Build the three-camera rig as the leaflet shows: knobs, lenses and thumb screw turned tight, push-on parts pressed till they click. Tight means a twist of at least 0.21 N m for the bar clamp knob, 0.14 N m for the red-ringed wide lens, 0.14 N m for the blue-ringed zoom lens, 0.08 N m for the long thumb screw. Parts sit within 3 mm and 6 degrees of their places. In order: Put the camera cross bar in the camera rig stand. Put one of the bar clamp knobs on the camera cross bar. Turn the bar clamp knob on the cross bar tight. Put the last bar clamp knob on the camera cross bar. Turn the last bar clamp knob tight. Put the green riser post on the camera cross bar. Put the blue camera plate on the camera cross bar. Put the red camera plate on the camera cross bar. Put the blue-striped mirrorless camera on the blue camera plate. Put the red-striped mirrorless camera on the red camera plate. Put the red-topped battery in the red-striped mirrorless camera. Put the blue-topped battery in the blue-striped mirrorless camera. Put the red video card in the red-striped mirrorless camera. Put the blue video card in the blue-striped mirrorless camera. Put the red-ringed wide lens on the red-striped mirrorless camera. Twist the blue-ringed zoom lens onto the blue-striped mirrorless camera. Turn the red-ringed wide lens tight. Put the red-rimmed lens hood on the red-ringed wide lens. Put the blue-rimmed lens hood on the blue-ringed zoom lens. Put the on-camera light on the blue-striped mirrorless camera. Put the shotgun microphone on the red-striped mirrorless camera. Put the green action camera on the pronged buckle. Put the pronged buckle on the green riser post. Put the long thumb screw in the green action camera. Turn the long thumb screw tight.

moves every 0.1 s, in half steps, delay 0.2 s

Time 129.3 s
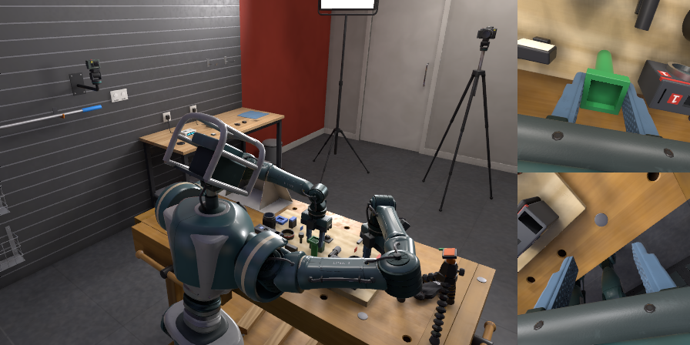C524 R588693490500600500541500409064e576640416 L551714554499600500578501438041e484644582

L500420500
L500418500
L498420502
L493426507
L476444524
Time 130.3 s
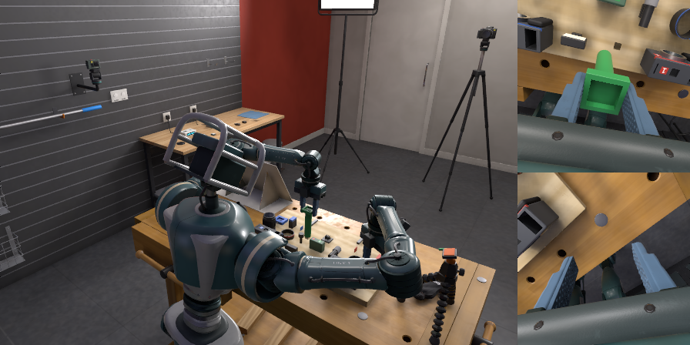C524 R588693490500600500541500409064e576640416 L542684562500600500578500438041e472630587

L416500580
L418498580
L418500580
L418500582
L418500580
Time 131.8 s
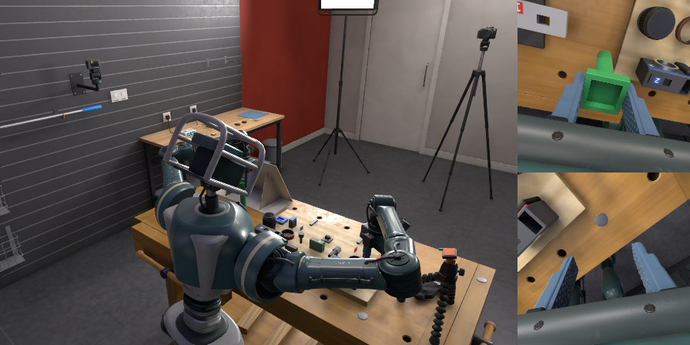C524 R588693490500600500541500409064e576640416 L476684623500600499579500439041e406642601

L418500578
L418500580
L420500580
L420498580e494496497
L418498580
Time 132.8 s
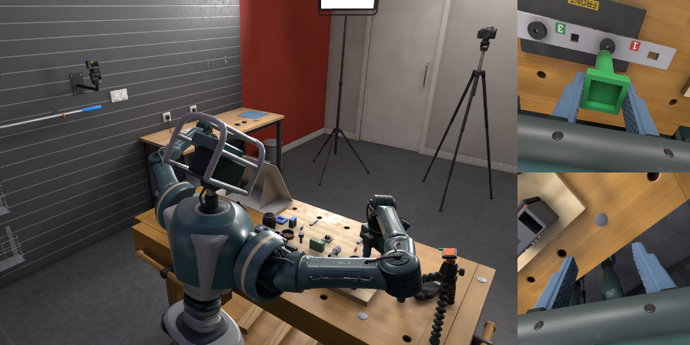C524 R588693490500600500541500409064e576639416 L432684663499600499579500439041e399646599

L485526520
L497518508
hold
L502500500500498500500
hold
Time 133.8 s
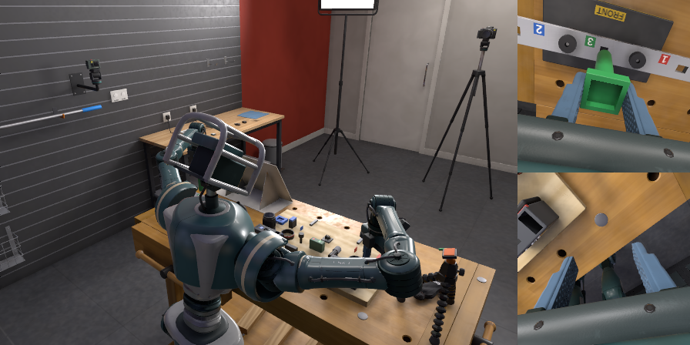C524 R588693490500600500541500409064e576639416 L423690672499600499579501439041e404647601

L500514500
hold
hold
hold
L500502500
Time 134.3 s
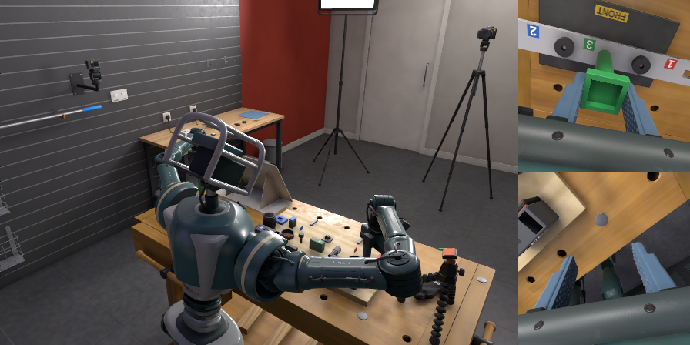C524 R588693490500600500541500409064e576639416 L423696672498600499580501439041e402649601

L498506500
L498512498
L500516498
L500516500
L500514500
hold
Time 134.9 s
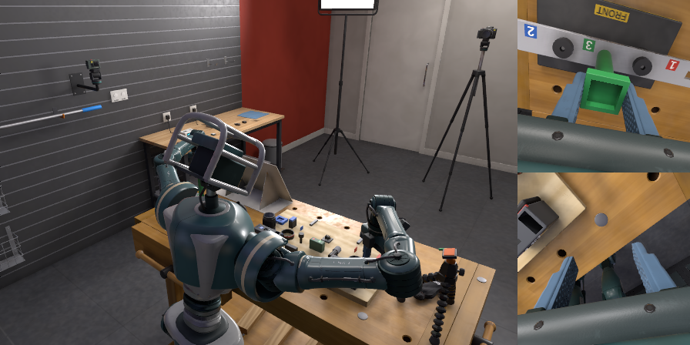C524 R588693490500600500541500409064e576639416 L422699672498600500580501439041e402650601

hold
hold
L500512500
L500520500
L500526502
L498530502
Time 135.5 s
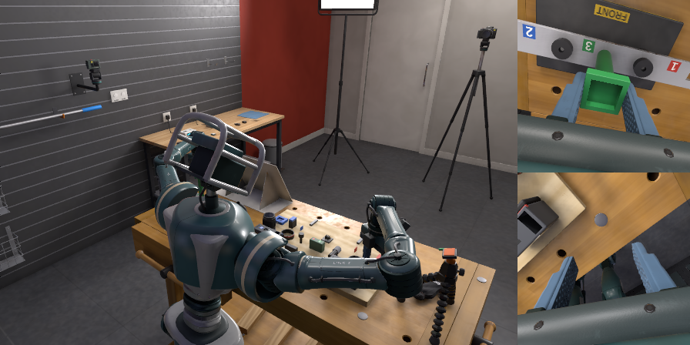C524 R588693489500600500541500409064e576639416 L422699672498600500580502439041e401650601

hold
L500526502
L500514502
L500500500
L500494500
L500492500
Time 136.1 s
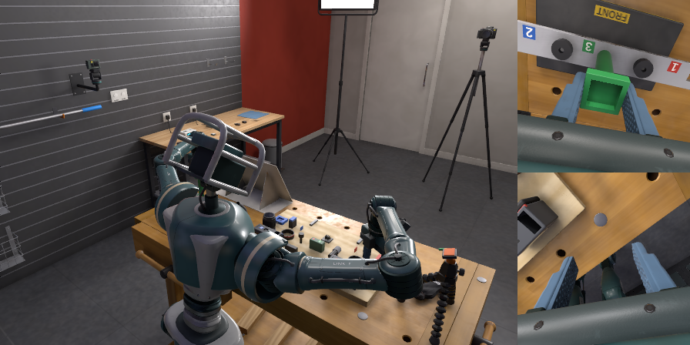C524 R588693489500600500541500409064e576639416 L422700672498600500580502439041e401651601

hold
hold
L500492500500500500515
hold
hold
hold
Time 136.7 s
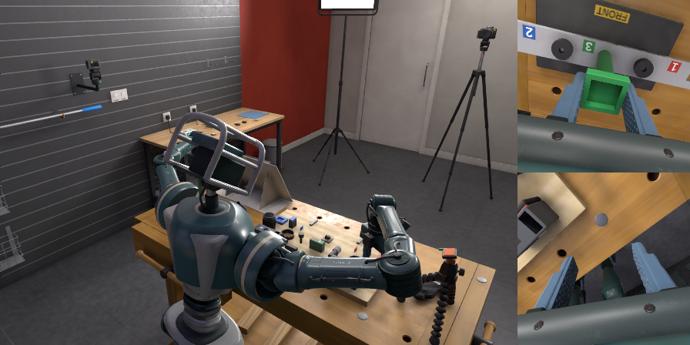C524 R588692490500600500541500409064e576639416 L422699672498600500580501439045e401651601

L502498500
L500486500
L502468498500500500508
L511448496
L526440490e514468500
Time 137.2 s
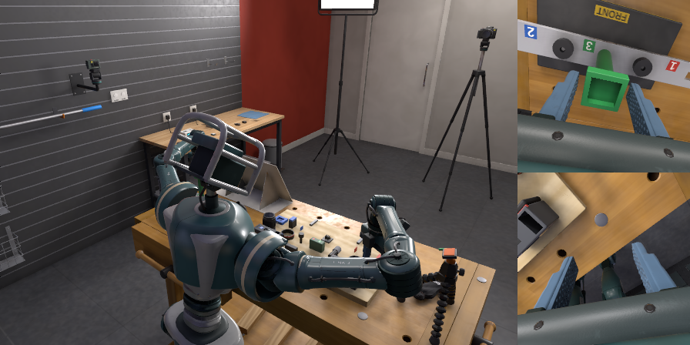C524 R588693490500600500541500409064e576639416 L422698672498600500580501439056e402650601

L554454480e514474502
L582476469
L601494462
L606500461498502500500
L608500461
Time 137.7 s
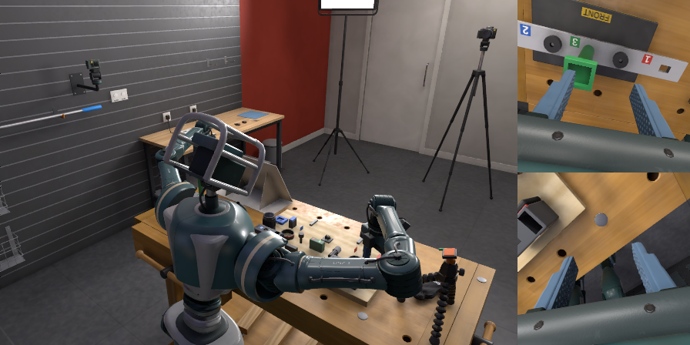C524 R588692490500600500541500409064e576639416 L433686668498600500580501439064e404645601

L608500459
L608502459
L610500459
L608500461
L608500459e564484502
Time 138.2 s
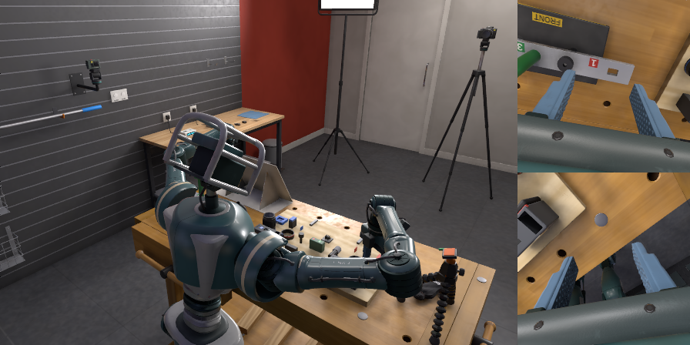C524 R588693490500600500541500409064e576639416 L464686658498600500579501439064e416643604

L606502459
L606498461500502498500
L608500459
L608500461
L608500459
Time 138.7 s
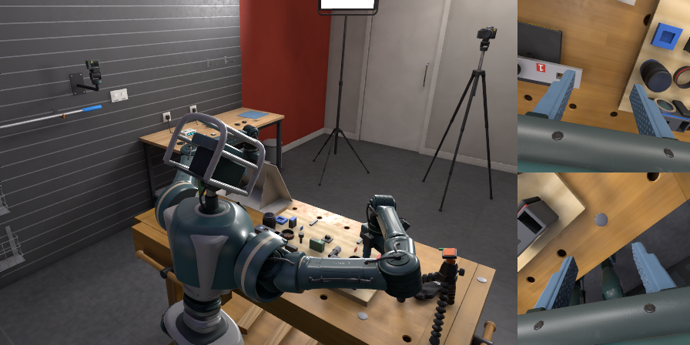C524 R588693490500600500541500409064e576640416 L490686649499600500579501438064e431640604

L604502460
L591518466
L569538475
L539568486
L515590496
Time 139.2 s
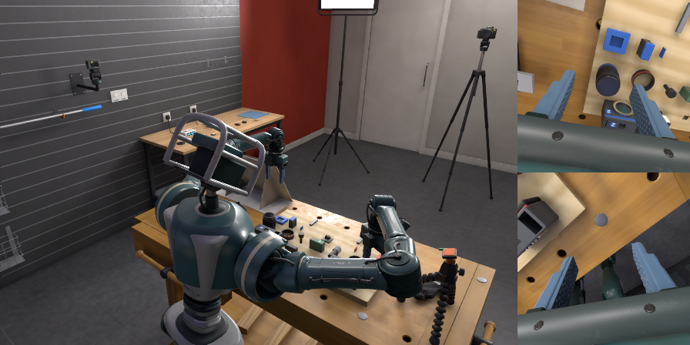C524 R589693490500600500541500409064e576640416 L518689639499600500579501438064e457642600

L502602500
L500604500
L498606500
L498604502
L500594500
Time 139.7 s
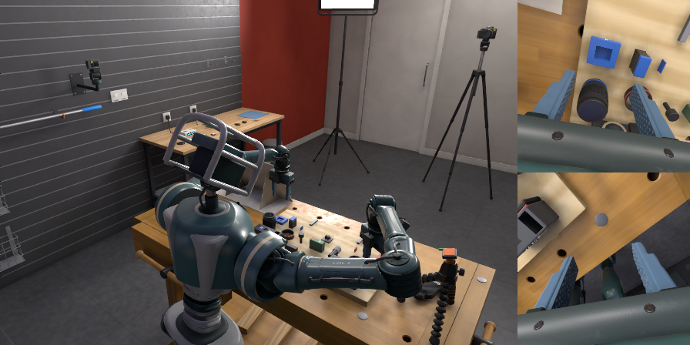C524 R588693490500600500541500409064e576640416 L522710637499600500578501438064e457651601

L500582498
L500552500
L500524500
hold
hold
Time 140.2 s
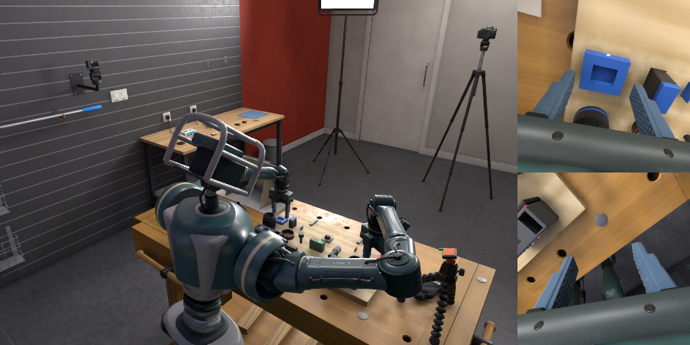C524 R588693490500600500541500409064e576640416 L521732637499600500578501438064e459662601

hold
L500514502
L499530504500502500500
L498534502
L500524500
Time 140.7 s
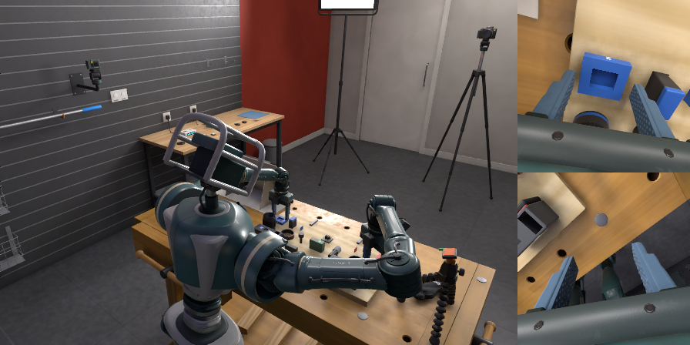C524 R588693490500600500541500409064e576640416 L521735637499600500578501438064e459662601

L500514500
hold
hold
L500500500502500500460
L500500500502500500460
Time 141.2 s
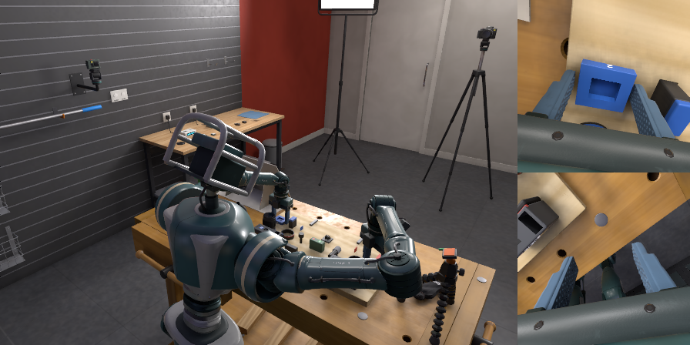C524 R588693490500600500541500409064e576640416 L521739638499600500578501437064e460666600

L500498500500500500460
L500498500500500500460
L500498500500500500490
L500500500500500500490
L500500500500500500490
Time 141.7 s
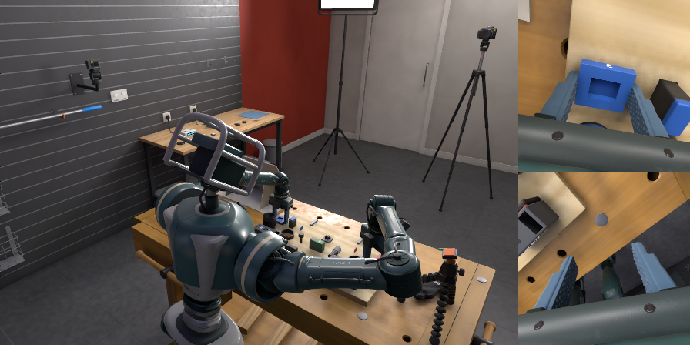C524 R588693490500600500541500409064e576640416 L521739638499600501578501437055e460665600

L500500500
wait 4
L500486500
L500470498e495474503
L503448494e493464505
L507432485
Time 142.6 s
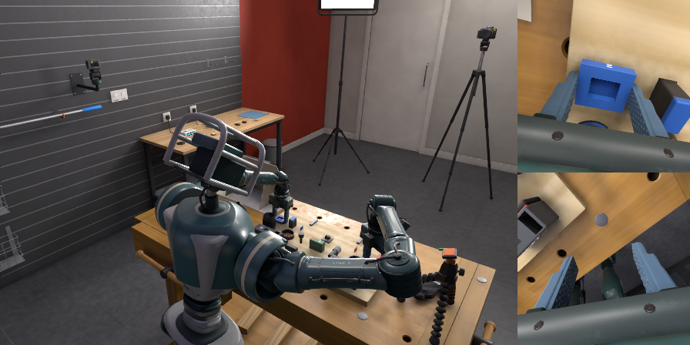C524 R588693490500600500541500409064e576640416 L521737638499600501578501437055e460665600

L518424464498504500500
L532428442498510500500
L540430428500512500500
L543430422500512500500
L541436426500512500500
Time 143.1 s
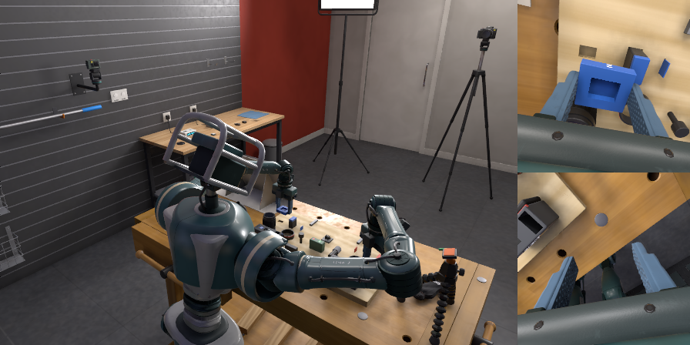C524 R588693490500600500541500409064e576639416 L526720629500600501575501434055e458655601

L535444433500512500500
L524462455
L512480478
L505494493498502500500
hold
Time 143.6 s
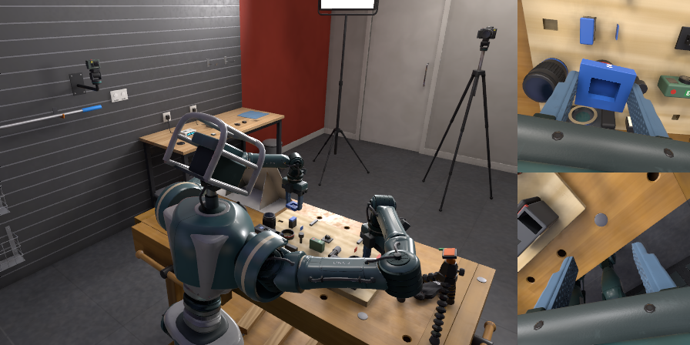C524 R588693489500600500541500409064e576639416 L535707613500600501569501428055e462647598

hold
B500500501
B500500508
B501499522
B502497538
B503495552
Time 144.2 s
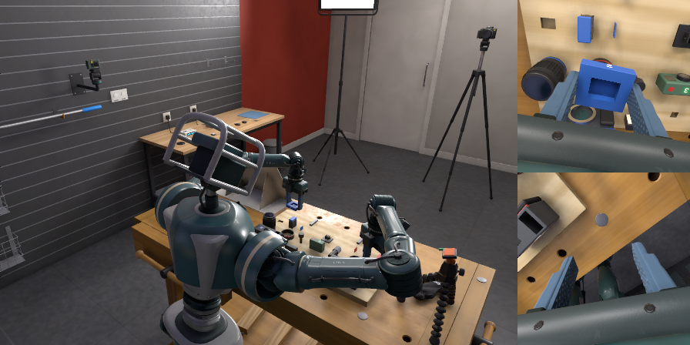C524 R588693490500600500541500409064e577639417 L535706613500600501569501428055e462647598

B504494562
B504494570
B504494573
B504494573
B504495569
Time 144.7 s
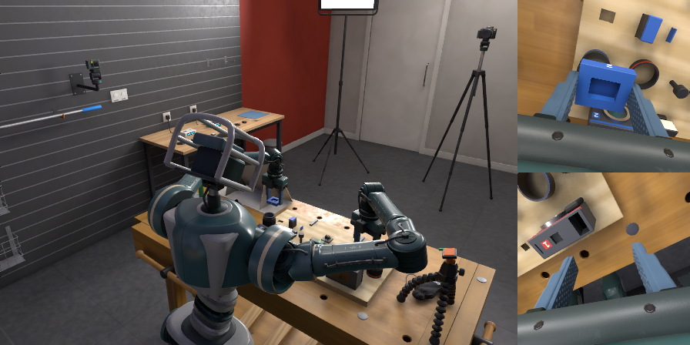C524 R586693515500600500558500419064e589639440 L510706625500600501582501442055e442647596

L500500500500500502500 B504495560
B503496549
B502497536
B501499520
hold
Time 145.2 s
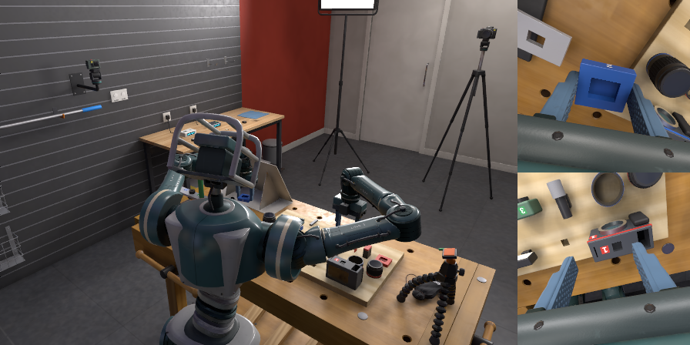C524 R578693543500600500575500434064e597639471 L478706633499600500593501463055e418647588

hold
hold
hold
hold
R514512502
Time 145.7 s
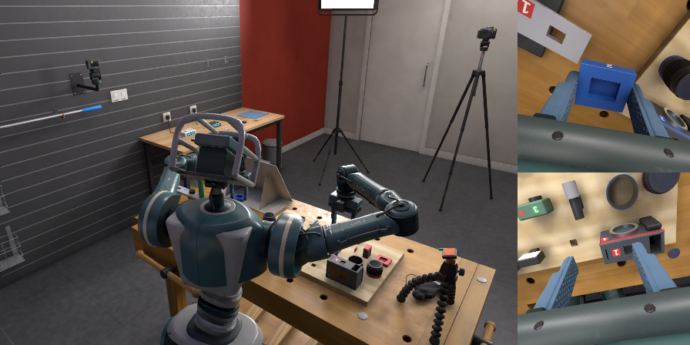C524 R576693547500600500578500437064e598639476 L473706633499600500594501466055e415647587

R534526505
R559544510
R579558515
R587566516
R590570517
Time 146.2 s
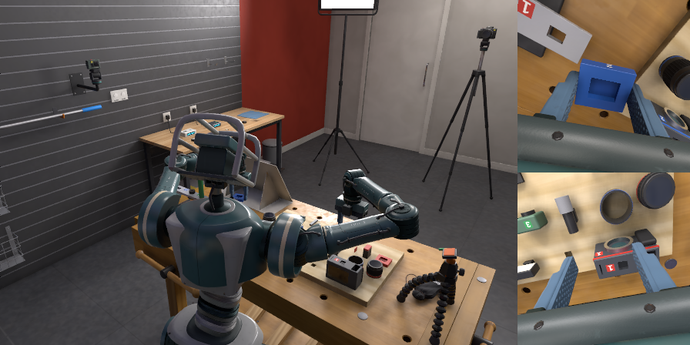C524 R584699549500600500578500437064e599642475 L473706633499600500594501466055e415647587

R590570517
R592570517
R592568517e498518536
R589568516e496518540
R575566514
